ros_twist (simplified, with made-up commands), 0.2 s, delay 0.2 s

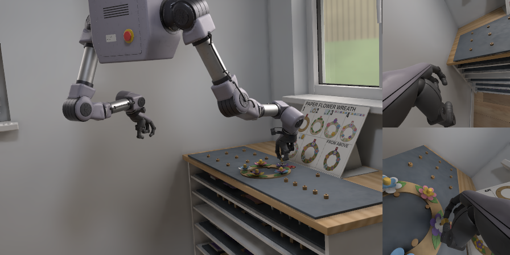R 511 -304 45, 0 0 -100, 72 70 0, 1, tips 14 34 108, 22 56 109, 5 45 63, -12 43 56, -28 40 51. L 306 290 148, 0 0 -100, -99 -14 0, 23, tips 15 -20 108, 23 -73 109, 5 -43 74, -11 -40 66, -27 -37 59. Base. Camera -1202 -1167 519, 78 61 -16, 61 -79 -7

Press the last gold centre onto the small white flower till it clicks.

right_twist: {linear: {x: -0.001, y: -0.001, z: -0.019}, angular: {x: 0.00, y: 0.00, z: 0.00}}
right_gripper: {position: 0.000}
right_thumb: {thumb_x: 0.000, thumb_y: 0.000, thumb_z: 0.000}
right_index: {index_x: 0.000, index_y: 0.000, index_z: 0.000}
right_middle: {middle_x: 0.000, middle_y: 0.000, middle_z: 0.000}
right_ring: {ring_x: 0.000, ring_y: 0.000, ring_z: 0.000}
right_little: {little_x: 0.000, little_y: 0.000, little_z: 0.000}
left_twist: {linear: {x: 0.000, y: 0.000, z: 0.000}, angular: {x: 0.00, y: 0.00, z: 0.00}}
left_gripper: {position: 0.023}
left_thumb: {thumb_x: 0.000, thumb_y: 0.000, thumb_z: 0.000}
left_index: {index_x: 0.000, index_y: 0.000, index_z: 0.000}
left_middle: {middle_x: 0.000, middle_y: 0.000, middle_z: 0.000}
left_ring: {ring_x: 0.000, ring_y: 0.000, ring_z: 0.000}
left_little: {little_x: 0.000, little_y: 0.000, little_z: 0.000}
cmd_vel: {linear: {x: 0.000, y: 0.000}, angular: {z: 0.00}}
